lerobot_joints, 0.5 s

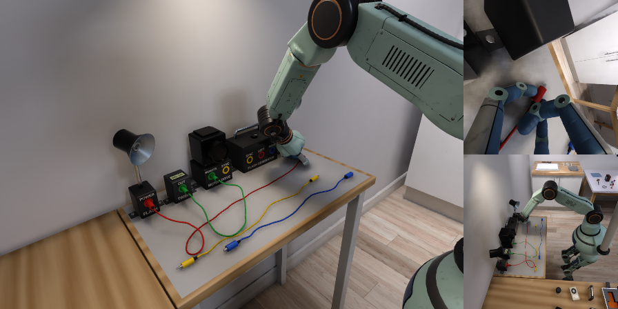R joints 5 50 89 114 -46 12, 549 -219 17, 7 -67 -74, -82 -46 34, 22, tips 0 -15 141, -18 -11 96, -17 13 145. Torso joints 279. Base. Camera -32 488 494, 73 -51 -46, -60 -80 -6
{"j1.pos": 5.1, "j2.pos": 50.4, "j3.pos": 88.9, "j4.pos": 114.1, "j5.pos": -45.9, "j6.pos": 11.8, "grip.pos": 16, "thumb_x.pos": 0.0, "thumb_y.pos": -15.4, "thumb_z.pos": 140.5, "index_x.pos": -17.6, "index_y.pos": -10.8, "index_z.pos": 95.5, "middle_x.pos": -17.1, "middle_y.pos": 13.3, "middle_z.pos": 144.9, "t1.pos": 278.9, "forward.pos": 0.0, "left.pos": 0.0, "turn_left.pos": 0.0}

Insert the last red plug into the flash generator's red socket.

{"j1.pos": 5.2, "j2.pos": 50.7, "j3.pos": 88.6, "j4.pos": 114.1, "j5.pos": -45.8, "j6.pos": 11.8, "grip.pos": 2, "thumb_x.pos": 0.0, "thumb_y.pos": -15.4, "thumb_z.pos": 140.5, "index_x.pos": -17.4, "index_y.pos": -10.7, "index_z.pos": 95.5, "middle_x.pos": -6.8, "middle_y.pos": -0.4, "middle_z.pos": 142.3, "t1.pos": 278.6, "forward.pos": 0.0, "left.pos": 0.0, "turn_left.pos": 0.0}
